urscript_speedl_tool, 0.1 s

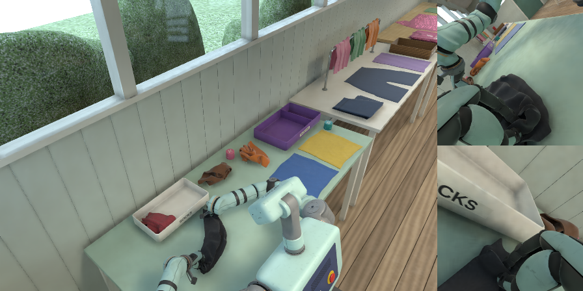R -99 1245 1104, -1 100 5, -28 -5 96, 0, tips 14 35 102, 18 48 105, 4 46 104. L -140 1245 818, 11 98 17, -51 20 -84, 0, tips 12 -36 102, 17 -48 104, 3 -47 104. Base. Camera 1267, -3 59 80, 100 5 0

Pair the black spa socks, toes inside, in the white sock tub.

speedl(in_tool([0.007, 0.007, 0.002, 0.00, 0.00, 0.00]), a=5) # right
rq_move(255) # right
set_thumb([0.000, 0.000, 0.000]) # right
set_index([0.000, 0.000, 0.000]) # right
set_middle([0.000, 0.000, 0.000]) # right
speedl(in_tool([0.016, 0.014, -0.004, 0.00, 0.00, 0.00]), a=5) # left
rq_move(255) # left
set_thumb([0.000, 0.000, 0.000]) # left
set_index([0.000, 0.000, 0.000]) # left
set_middle([0.000, 0.000, 0.000]) # left
set_base([0.000, 0.000, 0.00])
